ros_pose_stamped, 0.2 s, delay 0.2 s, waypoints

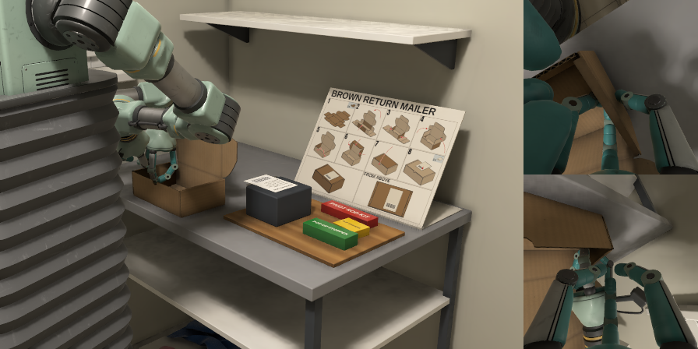R 511 134 112, 65 41 -64, 9 80 60, 15, tips 0 -16 146, 13 7 147, -14 8 147. L 577 122 32, -5 7 -100, 24 97 6, 4, tips 0 15 145, 5 -5 141, -6 -5 140. Base. Camera -701 -956 592, 82 48 -31, 51 -86 1
right_pose: {position: {x: 0.5113, y: 0.1341, z: 0.1125}, orientation: {x: 0.147, y: 0.894, z: 0.282, w: 0.316}}
right_gripper: {position: 0.0150}
right_thumb: {thumb_x: 0.0000, thumb_y: -0.0156, thumb_z: 0.1465}
right_index: {index_x: 0.0131, index_y: 0.0074, index_z: 0.1467}
right_middle: {middle_x: -0.0138, middle_y: 0.0076, middle_z: 0.1468}
left_pose: {position: {x: 0.5769, y: 0.1219, z: 0.0324}, orientation: {x: -0.118, y: -0.992, z: -0.032, w: 0.030}}
left_gripper: {position: 0.0039}
left_thumb: {thumb_x: 0.0000, thumb_y: 0.0150, thumb_z: 0.1449}
left_index: {index_x: 0.0046, index_y: -0.0049, index_z: 0.1407}
left_middle: {middle_x: -0.0060, middle_y: -0.0054, middle_z: 0.1403}
base: {forward: 0.0000, left: 0.0000, turn_left: 0.000}

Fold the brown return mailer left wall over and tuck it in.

right_pose: {position: {x: 0.5139, y: 0.1360, z: 0.1092}, orientation: {x: 0.155, y: 0.892, z: 0.280, w: 0.319}}
right_gripper: {position: 0.0056}
right_thumb: {thumb_x: 0.0000, thumb_y: -0.0106, thumb_z: 0.1465}
right_index: {index_x: 0.0081, index_y: 0.0054, index_z: 0.1467}
right_middle: {middle_x: -0.0090, middle_y: 0.0050, middle_z: 0.1463}
left_pose: {position: {x: 0.5757, y: 0.1207, z: 0.0288}, orientation: {x: -0.112, y: -0.993, z: -0.032, w: 0.031}}
left_gripper: {position: 0.0011}
left_thumb: {thumb_x: 0.0000, thumb_y: -0.0044, thumb_z: 0.1338}
left_index: {index_x: -0.0094, index_y: 0.0053, index_z: 0.1296}
left_middle: {middle_x: 0.0060, middle_y: 0.0031, middle_z: 0.1306}
base: {forward: 0.0003, left: 0.0008, turn_left: 0.000}
